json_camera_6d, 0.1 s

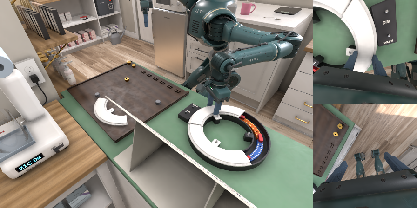R -62 -505 1094, 5 76 65, -4 -65 76, 110. L 238 16 748, 5 76 65, -24 -62 74, 44. Base. Camera 559, -5 -76 -65
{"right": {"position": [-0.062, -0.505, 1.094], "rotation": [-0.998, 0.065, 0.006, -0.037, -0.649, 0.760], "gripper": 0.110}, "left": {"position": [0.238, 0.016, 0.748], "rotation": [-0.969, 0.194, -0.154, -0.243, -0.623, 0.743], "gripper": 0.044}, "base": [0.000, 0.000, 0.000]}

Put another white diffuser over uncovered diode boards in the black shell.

{"right": {"position": [-0.062, -0.506, 1.093], "rotation": [-0.998, 0.065, 0.006, -0.037, -0.649, 0.760], "gripper": 0.110}, "left": {"position": [0.238, 0.017, 0.748], "rotation": [-0.969, 0.194, -0.154, -0.243, -0.623, 0.743], "gripper": 0.059}, "base": [0.000, 0.000, 0.000]}
